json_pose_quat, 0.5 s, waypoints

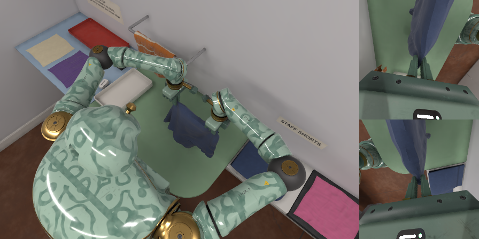R 437 -110 328, -1 0 -100, 100 -6 -1, 11. L 451 111 332, 0 0 -100, -100 5 0, 9. Base. Camera 18 -254 1129, 40 32 -86, 62 -79 -1
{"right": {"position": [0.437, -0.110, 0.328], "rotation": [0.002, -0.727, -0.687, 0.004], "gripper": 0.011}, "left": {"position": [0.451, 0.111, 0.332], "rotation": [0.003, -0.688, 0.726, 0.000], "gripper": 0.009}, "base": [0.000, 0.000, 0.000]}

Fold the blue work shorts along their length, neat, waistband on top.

{"right": {"position": [0.438, -0.110, 0.335], "rotation": [0.006, -0.727, -0.687, 0.007], "gripper": 0.006}, "left": {"position": [0.451, 0.111, 0.338], "rotation": [0.000, -0.688, 0.726, 0.004], "gripper": 0.004}}
